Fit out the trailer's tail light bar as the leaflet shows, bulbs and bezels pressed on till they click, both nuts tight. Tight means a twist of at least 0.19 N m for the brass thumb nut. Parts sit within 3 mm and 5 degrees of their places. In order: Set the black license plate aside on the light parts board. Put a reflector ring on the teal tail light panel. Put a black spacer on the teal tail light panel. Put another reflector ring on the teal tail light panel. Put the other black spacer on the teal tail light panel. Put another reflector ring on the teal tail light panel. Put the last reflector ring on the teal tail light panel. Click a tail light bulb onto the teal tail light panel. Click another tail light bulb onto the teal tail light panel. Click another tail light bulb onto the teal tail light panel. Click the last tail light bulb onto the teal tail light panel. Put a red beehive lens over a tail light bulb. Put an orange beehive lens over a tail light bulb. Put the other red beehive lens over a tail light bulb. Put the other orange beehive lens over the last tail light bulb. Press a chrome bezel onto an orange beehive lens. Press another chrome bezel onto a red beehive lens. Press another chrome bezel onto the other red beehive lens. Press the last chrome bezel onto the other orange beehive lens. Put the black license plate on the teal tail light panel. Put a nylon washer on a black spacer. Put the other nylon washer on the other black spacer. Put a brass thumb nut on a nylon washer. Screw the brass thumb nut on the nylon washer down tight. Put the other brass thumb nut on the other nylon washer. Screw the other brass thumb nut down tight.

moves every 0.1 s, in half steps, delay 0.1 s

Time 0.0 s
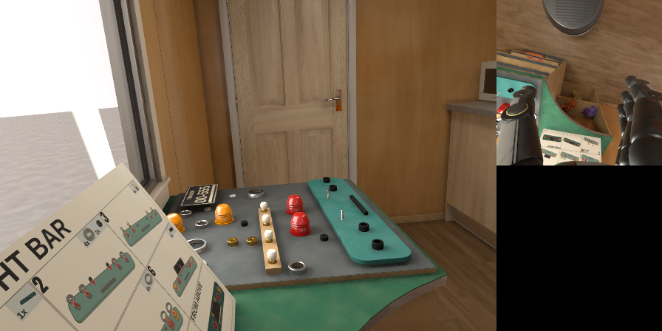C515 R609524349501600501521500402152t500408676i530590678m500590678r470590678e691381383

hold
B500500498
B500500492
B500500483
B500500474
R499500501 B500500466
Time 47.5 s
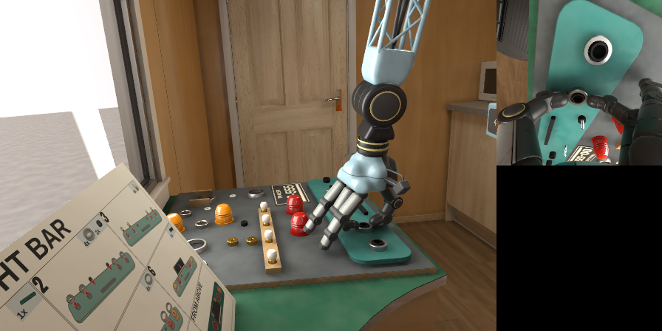C515 R557586426495599513404499471029t500470659i530609669m500522657r470615665e591407404

R500502500t500501500i500500499m500499500r500499501
Rt500499500i500504498m500500501r500500499
R501500501i500504498m500501500r500503497
R501498501t500499500r500503498
R501490501t500499500m500502500r500502498
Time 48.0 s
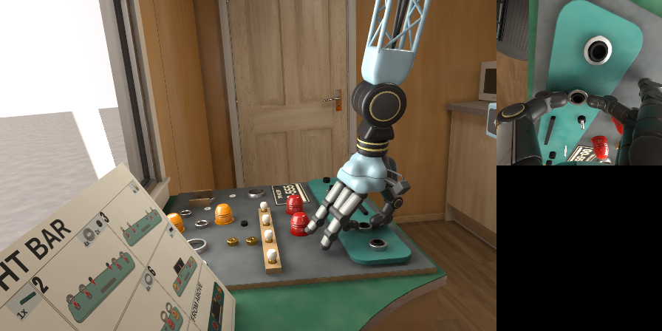C515 R557586426495599513404499471030t500469659i530609669m500523657r470610669e591407404

R500480500t500497500m500504500r500503498
R500462500t500495499i500506496m500507501r500506495
R496450501500504500500t500505499i500515488m500501502r500513490
R481452507497518500500t500506499i500514489e537476498
R463464516496536499500t500512497i500504496m500489497r500506495e516492496
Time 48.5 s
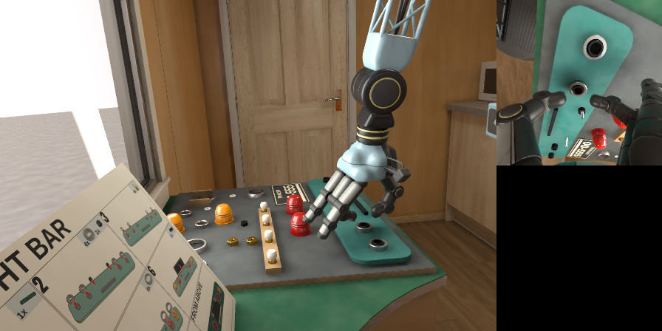C515 R556579426495599513404499472038t500466658i530615665m500528658r470616665e598402404

R444478523497548497500t500503500i500504497m500500501r500505496e490508496
R436488526497554497500m500499500e473520495
R432494527496556499500t500504499i500498502m500493498r500500499e463526496
R432498527494556500500t500499500i500500499m500501501r500501498e460530496
R432500527496554501500
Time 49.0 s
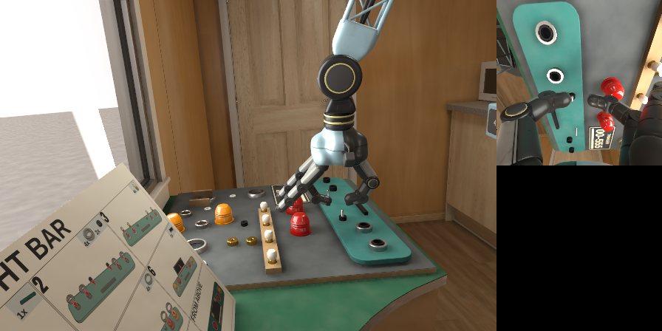C515 R543573432501599511401500514025t500474658i530624658m500522658r470623658e596404403

R433500528496554501500t500498501i500505496
R433500528496556501500i500503497r500501500
R433500528496556504500i500503497r500500501
R434500527496554504500i500505496r500500501
R434500527496554504500i500505496
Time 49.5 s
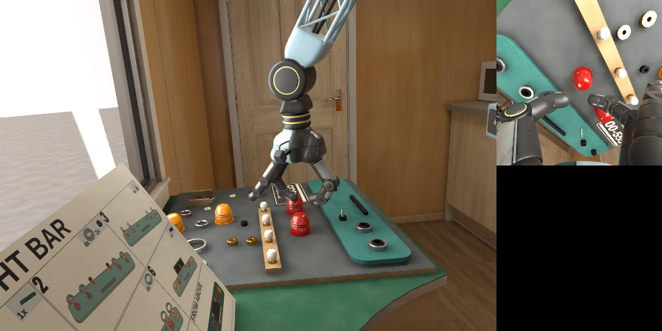C515 R525573439505600505421500561028t500474658i530619662m500524660r470625657e585413402

R434500530499554504500
R434500527499554504500i500503497
R436500526497554506500e465540492
R434502527497556506500e465542492
R434504527499556504500
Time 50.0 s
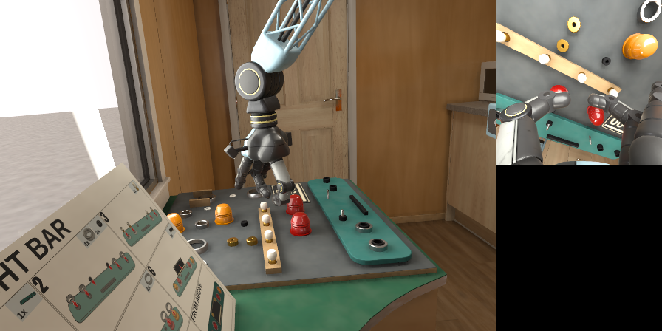C515 R507573446503600501461500592028t500473658i530624658m500524660r470624658e575423401

R436508528500552506500
R444512523500536506500
R456516518500520503500
R474518511
R490518504500502503500
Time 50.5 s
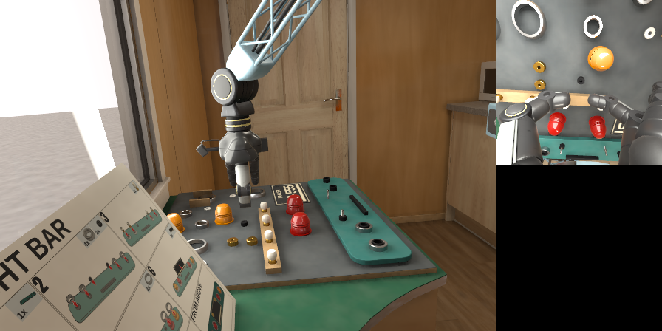C515 R492576452501600500499500600028t500473658i530624657m500524660r470624658e566434401

R501512499
hold
hold
R501500501
hold
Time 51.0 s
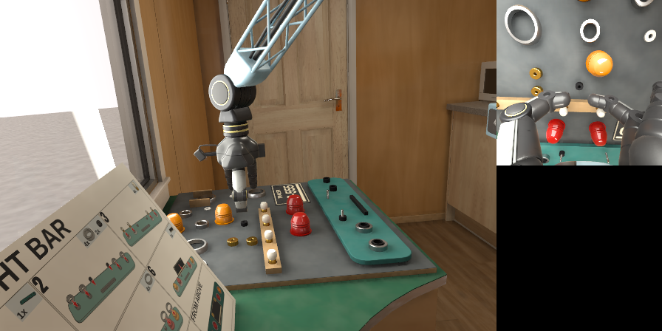C515 R491578452500600500500500600028t500473658i530624657m500524660r470624658e565436402

hold
hold
R501510501
R503524503
R503538503
R501546501
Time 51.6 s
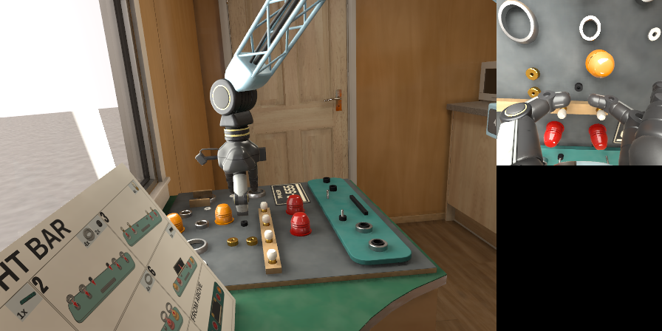C515 R491582453500600500500500600028t500473658i530624657m500524660r470624658e564437402

R501544501
R501536501t500502500m500499500
R499522501t500505500m500495500
R500512500500500500500
Rt500504500m500495500
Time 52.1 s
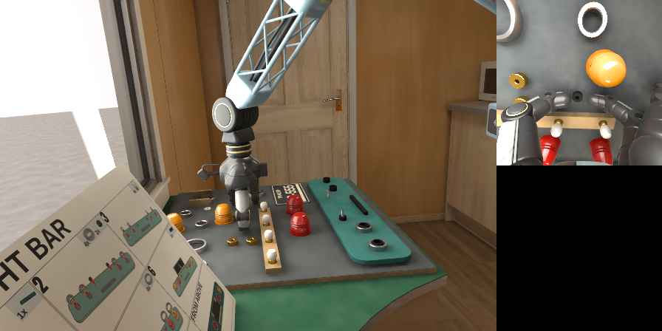C515 R491591453500600500500500600023t500476658i530624657m500522660r470624658e560442404

R501502499t500503500m500496500
Rt500503500m500496500
R500502500t500503500m500496500
Rt500503500m500496500
Rt500499500m500499500
Rt500500499i500495504m500498499r500498502
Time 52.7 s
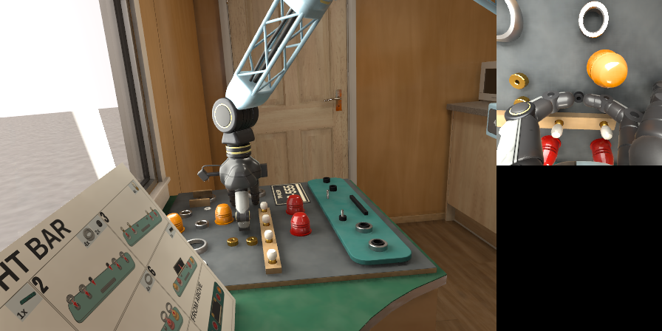C515 R491591453500600500500500600014t500480658i530624657m500517660r470624658e560443404

Ri500493506r500495504
Rt500502499i500492506m500497499r500494505
Ri500492506r500494505
Ri500492506r500493506
R500496497e502500493
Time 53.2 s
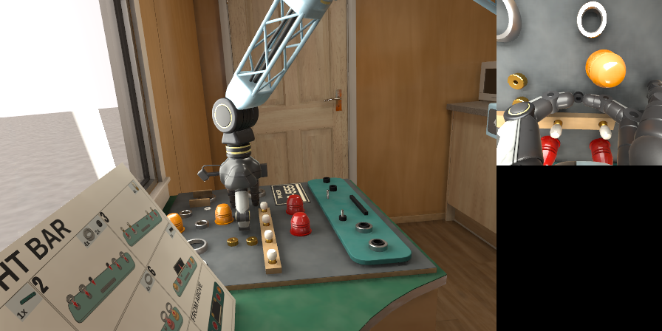C515 R491591453500600501500499600013t500479657i530619662m500516659r470620661e560443404

R501486499i500493505r500495504
R503470500497496500500i500492505
R508456506497490500500i500494504
R531448515500478500500
R555448522500468500500
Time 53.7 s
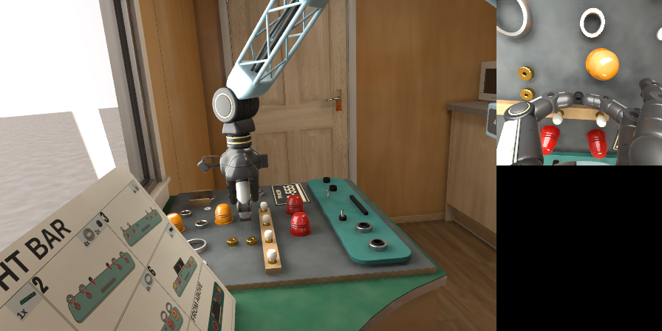C515 R493584454500600500495500600013t500479657i530609668m500516660r470613667e563439403

R579458533500460500500
R593470541501458499500
R601482544501456499500
R602488543500456497500
R604494544500456497500e540450556
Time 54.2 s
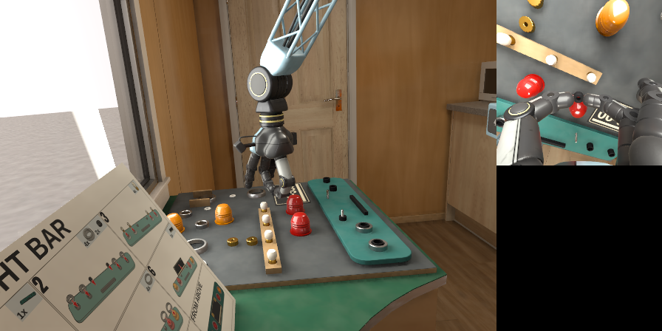C515 R515576463499600500458499591013t500479657i530608669m500516660r470613667e574421413

R604498544501456499500e540456556
R604500544500456500500e540458562
R602498543499456499500e540462564
R586500537500468497500e533470552
R565502527501482499500e523482536
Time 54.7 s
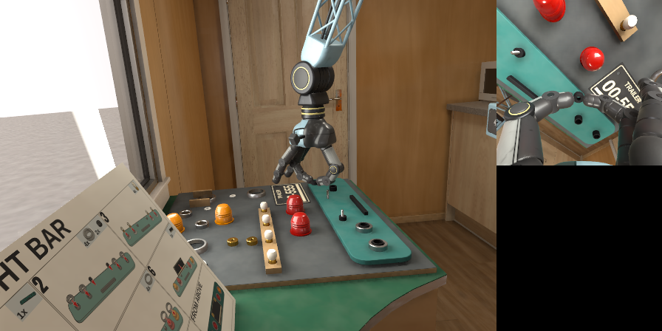C515 R542575475499600500426500567013t500479657i530608669m500516660r470613667e585408430

R536508515
R513512507
R501510501500500497500
hold
hold
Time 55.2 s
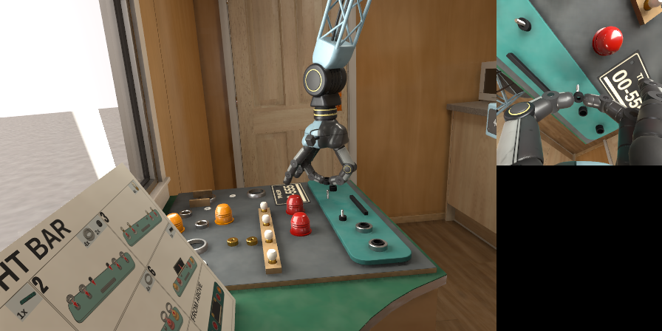C515 R548577477500600500422500563013t500479657i530608669m500516660r470613667e587406436

R500502500
hold
hold
hold
R501504499
R501510499
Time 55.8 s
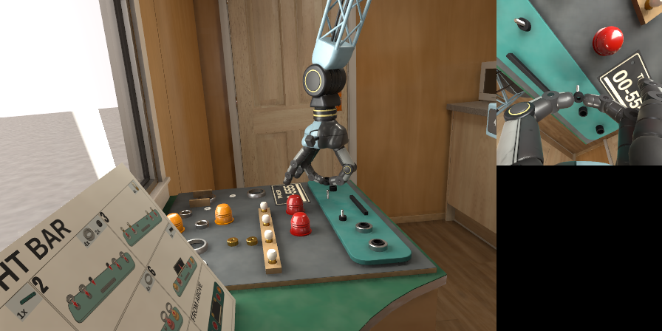C515 R549577477500600500422500563013t500479657i530608669m500516660r470613667e587407436

R501518499
R500522500
R501528501
R501532501
R500528500
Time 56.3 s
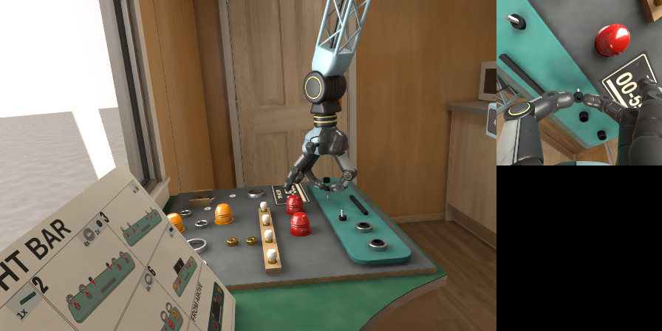C515 R549582477500600500422500563013t500479657i530608669m500516660r470613667e584409438

R499520501
R500514500
R500510500
hold
hold
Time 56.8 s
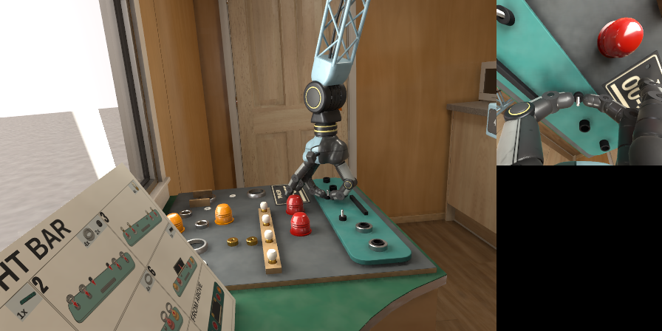C515 R549587477500600500422500563013t500479657i530608669m500516659r470613667e580413441

hold
Rt500501500m500499500r500501500
Rt500499500m500501500
hold
R500500500t500498500m500501500r500500501
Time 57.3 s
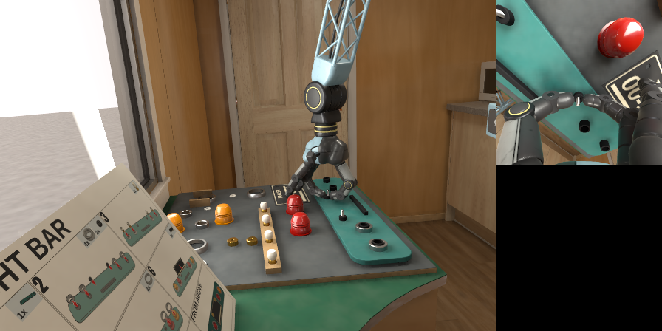C515 R549587477500600500422500563014t500479657i530608669m500516660r470613667e581413441

Rm500501500r500500501
Rt500496500m500504500r500499501
Rt500494500i500505497m500506500r500504497
Rt500496500i500511493r500509493
Ri500513491
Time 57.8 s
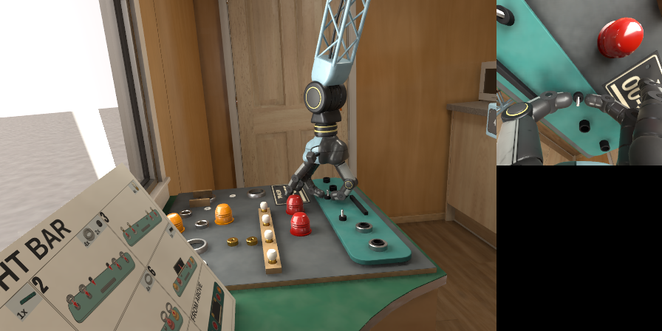C515 R549587477500600500422500563023t500475657i530611668m500521660r470614666e581413441

Ri500510492m500502500r500506495
Ri500506495r500505495
Rt500501501r500504496
Ri500504496r500504496
R500496500i500502498
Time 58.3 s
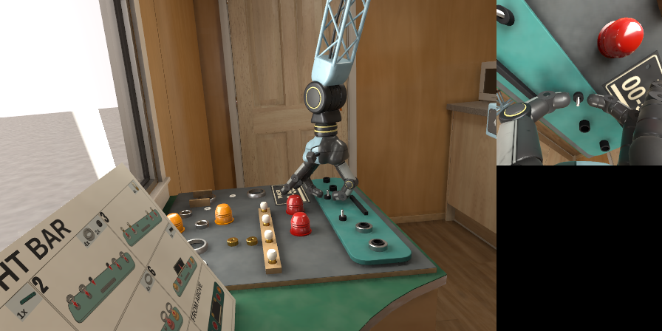C515 R549587477500600500422500563027t500474657i530623659m500523660r470620661e581413441

R500490500i500502498
R500480500i500504497
R499466499500496500500
R494456497500488500500t500498500i500502498m500502500
R477462494500470500500t500494500m500506500
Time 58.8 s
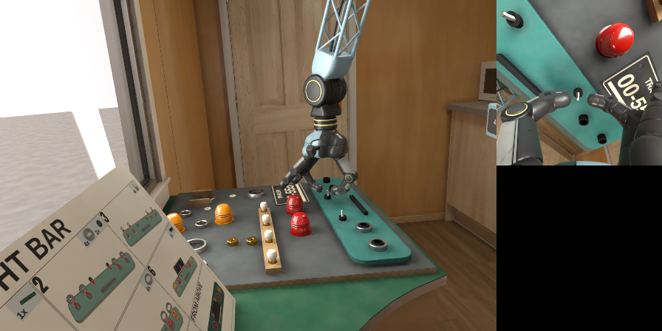C515 R548581477500600500420500560026t500474658i530625657m500524660r470621661e585408438

R461474491500454500500t500491500m500509500
R446486488500446500500t500492500
R442492486500442500500
R442496486500440500500
R442496486500440500500e486514503
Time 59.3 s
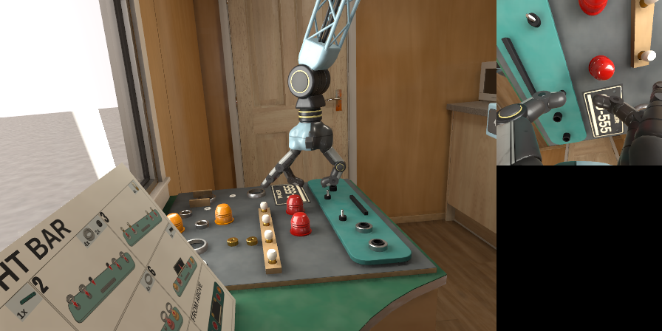C515 R537577474500600500402500521044t500466658i530625657m500532660r470621661e585408438

R442498486500442500500
R442498483501442501500
R442500486501442501500
R442500486499442501500
R441500485499442501500
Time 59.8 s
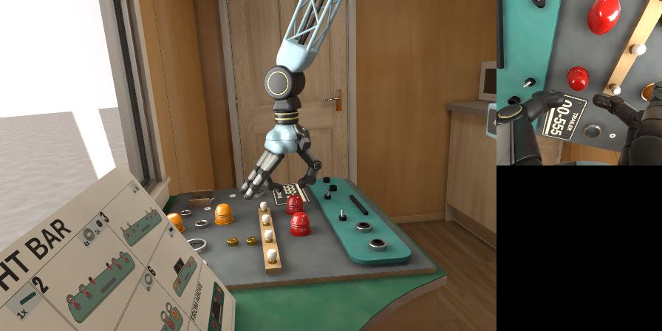C515 R521576470500600500406500466045t500465658i530625657m500533660r470621661e582412440

R442500486500442500500
R442498486501440501500
R442498486501442501500
R442500486499442501500
R441500485499442501500
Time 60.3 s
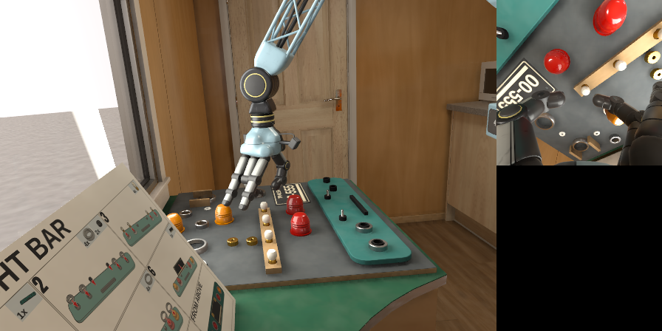C515 R504576466501600500442500419045t500465658i530625657m500533660r470621661e576418446

R442500486500442503500
R441500485501442501500e479526512
R441498485500442500500e479528512
R441500485500440500500e478530515
R444500488500440503500
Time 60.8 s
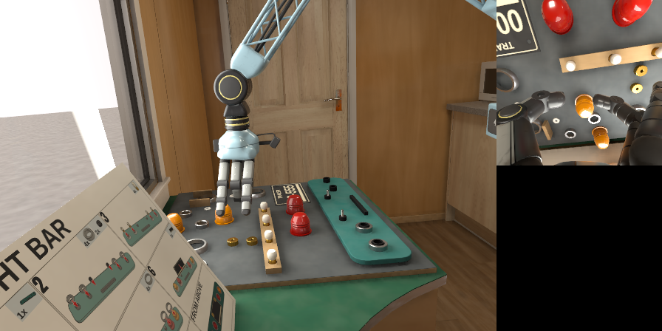C515 R490576462501600500487500401045t500465658i530625657m500533660r470621661e571424450

R442500486500442503500
R442500486500442500500
R441500485500442500500
R442500486500442503500
R442498486500444503500
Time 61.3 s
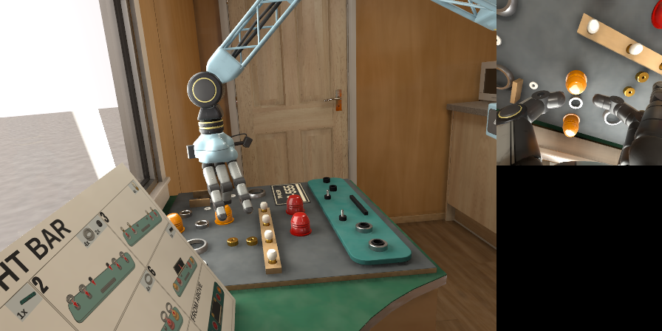C515 R475576458501600500541500409045t500465658i530625657m500533660r470621661e565434455

R448500486501460501500
R454502489500476500500
R470508492
R487512498
R499510499
